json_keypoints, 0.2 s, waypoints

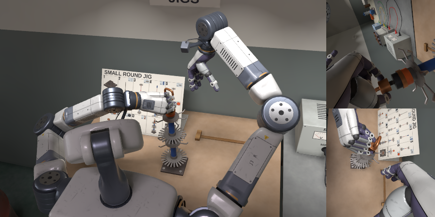R 503 -131 447, -23 -35 -91, 50 76 -42, 96, tips 15 -13 123, 21 106 124, 4 106 125, -13 107 121, -28 104 102. L 513 3 357, 89 -23 -39, 26 96 4, 16, tips 15 -25 125, 16 -67 126, 7 -45 63, -10 -43 56, -22 -42 51. Base. Camera -361 -301 1075, 73 27 -63, 29 -95 -8
{"right": {"points": [531.5, -88.5, 555.8, 474.3, -174.3, 471.4, 532.5, -86.7, 422.5], "thumb": [14.7, -12.5, 122.7], "index": [21.2, 106.1, 124.1], "middle": [4.0, 106.1, 125.1], "ring": [-12.7, 106.6, 121.5], "little": [-27.9, 104.2, 102.3]}, "left": {"points": [405.4, 30.3, 404.0, 517.2, 20.1, 358.1, 507.8, -14.3, 356.7], "thumb": [15.2, -25.0, 124.5], "index": [16.1, -66.7, 125.9], "middle": [6.6, -44.7, 63.0], "ring": [-9.8, -43.2, 55.6], "little": [-21.8, -42.2, 50.9]}, "base": [0.0, 0.0, 0.000]}

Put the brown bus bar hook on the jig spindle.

{"right": {"points": [531.6, -88.4, 555.8, 474.4, -174.2, 471.4, 532.6, -86.6, 422.5], "thumb": [14.7, -11.8, 122.5], "index": [21.2, 106.3, 124.1], "middle": [4.0, 106.0, 125.7], "ring": [-12.8, 106.8, 121.4], "little": [-27.8, 104.3, 102.4]}, "left": {"points": [404.5, 30.6, 405.0, 518.8, 29.4, 359.4, 504.3, -23.2, 357.4], "thumb": [15.2, -9.0, 124.5], "index": [16.1, -83.8, 125.9], "middle": [6.6, -43.7, 69.0], "ring": [-9.9, -41.2, 59.6], "little": [-21.8, -40.2, 53.9]}, "base": [0.0, -0.2, 0.000]}
